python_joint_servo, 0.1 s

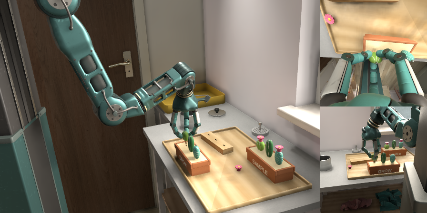R joints -27 10 100 29 -91 129, 392 212 99, -4 -9 -100, -9 -99 10, 17, tips 0 -13 151, 14 8 150, -19 11 153. Torso joints 752. Base. Camera 374 -842 595, -6 94 -34, 100 3 -9
arm.servo_j([-0.479, 0.178, 1.749, 0.509, -1.585, 2.253])
arm.gripper.move(0.017)
arm.move_thumb(0.000, -0.013, 0.151)
arm.move_index(0.014, 0.008, 0.150)
arm.move_middle(-0.019, 0.011, 0.153)
torso.move(0.752)
base.move(0.000, 0.000, 0.000)

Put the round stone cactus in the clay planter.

arm.servo_j([-0.493, 0.201, 1.710, 0.496, -1.600, 2.235])
arm.gripper.move(0.002)
arm.move_thumb(-0.001, -0.003, 0.145)
arm.move_index(-0.005, 0.005, 0.141)
arm.move_middle(0.009, -0.005, 0.134)
